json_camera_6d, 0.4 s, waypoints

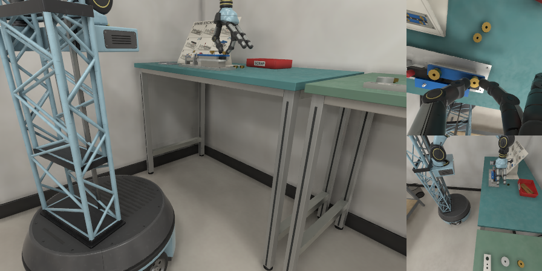R 104 -423 1155, -1 94 35, 77 23 -60, 18, tips 0 -21 177, 30 125 157, 0 20 180, -30 126 155. Base. Camera 951, 1 -94 -35
{"arm": {"position": [0.104, -0.423, 1.155], "rotation": [0.640, -0.268, 0.720, 0.768, 0.231, -0.597], "gripper": 0.018, "thumb": [0.000, -0.021, 0.177], "index": [0.030, 0.125, 0.157], "middle": [0.000, 0.020, 0.180], "ring": [-0.030, 0.126, 0.155]}, "base": [0.000, 0.000, 0.000]}

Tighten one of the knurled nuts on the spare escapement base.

{"arm": {"position": [0.104, -0.422, 1.156], "rotation": [0.997, -0.026, 0.074, 0.078, 0.348, -0.934], "gripper": 0.003, "thumb": [0.000, -0.008, 0.172], "index": [0.030, 0.127, 0.155], "middle": [0.000, 0.001, 0.174], "ring": [-0.030, 0.126, 0.156]}, "base": [0.000, 0.000, 0.000]}
